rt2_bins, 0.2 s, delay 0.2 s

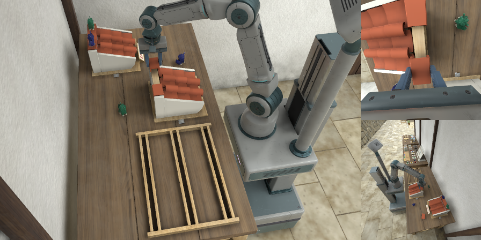R 465 -263 176, 0 0 -100, 100 0 0, 41. Base. Camera 545 830 1169, -11 -61 -79, -99 17 1

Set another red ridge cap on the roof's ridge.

0 128 128 120 128 128 128 185 128 128 128
